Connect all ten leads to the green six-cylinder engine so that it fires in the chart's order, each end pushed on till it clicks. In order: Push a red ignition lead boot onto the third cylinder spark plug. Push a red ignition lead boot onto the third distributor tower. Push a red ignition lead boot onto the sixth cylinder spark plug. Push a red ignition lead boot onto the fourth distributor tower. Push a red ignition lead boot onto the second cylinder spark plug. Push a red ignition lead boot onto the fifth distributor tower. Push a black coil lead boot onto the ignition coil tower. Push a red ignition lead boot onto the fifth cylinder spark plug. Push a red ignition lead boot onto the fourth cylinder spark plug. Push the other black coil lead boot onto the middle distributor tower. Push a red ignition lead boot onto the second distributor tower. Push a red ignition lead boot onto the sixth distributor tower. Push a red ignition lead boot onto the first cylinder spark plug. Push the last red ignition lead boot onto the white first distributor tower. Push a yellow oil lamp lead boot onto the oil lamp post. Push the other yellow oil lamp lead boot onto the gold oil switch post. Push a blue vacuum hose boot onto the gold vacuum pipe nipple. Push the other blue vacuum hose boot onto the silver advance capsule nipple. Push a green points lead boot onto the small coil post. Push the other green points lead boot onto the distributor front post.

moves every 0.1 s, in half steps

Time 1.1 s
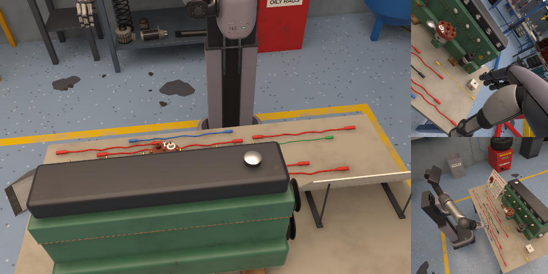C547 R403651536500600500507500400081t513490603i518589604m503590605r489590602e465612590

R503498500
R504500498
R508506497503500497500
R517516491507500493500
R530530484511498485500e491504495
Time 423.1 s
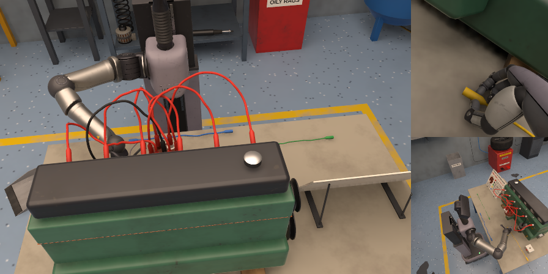C547 R435777450536593504511500401002t514527590i516548592m505537555r492535549e364707516

R501478501i500497498m500501499r500501499
R503474500t501502500i500498499m500501500r500501500
R503478500m500500501r500500501
Rt501502499m500500502
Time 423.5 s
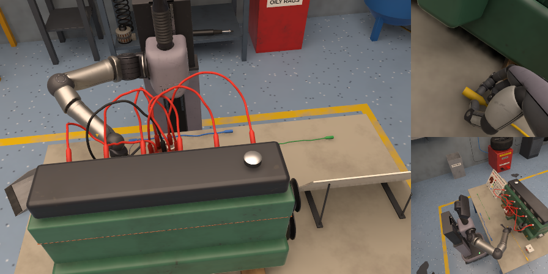C547 R435774450537593504511500401003t515527591i515548592m505537555r492536549e364705517

hold
hold
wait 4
R501498499
hold
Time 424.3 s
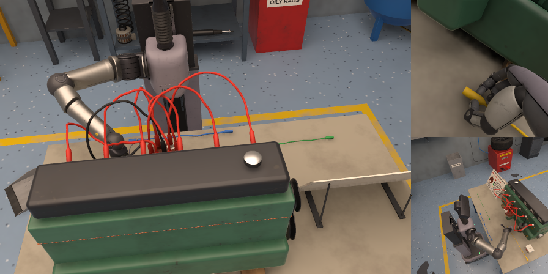C547 R435774449537593504511500401003t515527590i515548592m505537556r492535550e364705517

hold
hold
hold
R489472512t501505498i501496497
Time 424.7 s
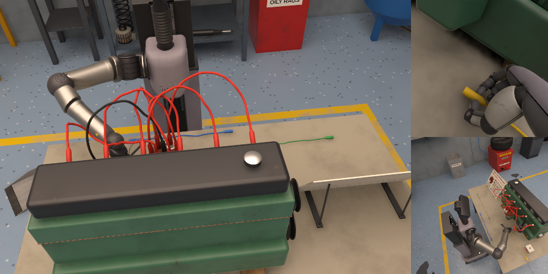C547 R435773449537593504511500401003t515527590i515548592m505537556r492535550e364705517

R477444522499500504500t500507498i501494497m500500499r500500499
R465412530493500510500i501494497m500500498r500500498e462486557
R458394532489500517500t500507497i501494497e461484564
R455380529486500525500t501507497i501493497m500500498r500501498e465484563
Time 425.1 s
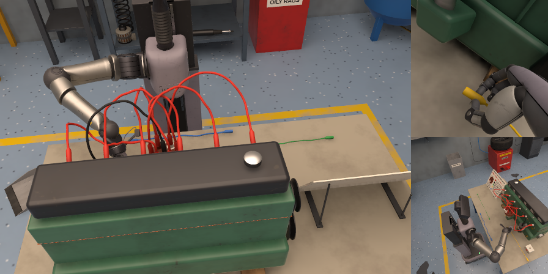C547 R430761453532595501511497401002t514528590i515548591m505537554r492535548e359703524

R452370523483500531500t502509496i502491496e472482558
R450362519482500535500t502510495i502490494
R447360517480500536500t502511494i502489493
R447358517480500536500t502513493i501488492m500501499
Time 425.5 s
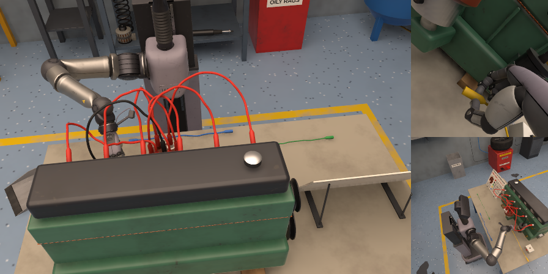C547 R421740456515598491512489401001t515529590i517547591m505537553r492536547e355700532

R446362518479500538500t502514493i501487492
R449370521478498536500
R453384525476496535500
R459408525472490534500
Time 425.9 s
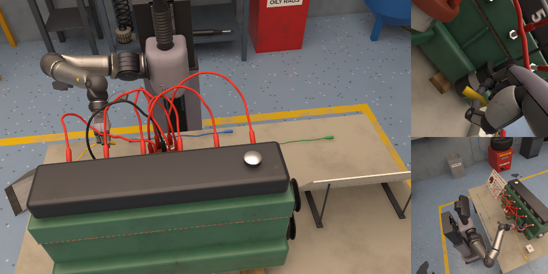C547 R412721458496598479516480403001t515529590i516547591m505538553r492536547e354697538

R464430524469484531500
R470452521466478531500e476550529
R471466520466476528500
R474474520463476529500
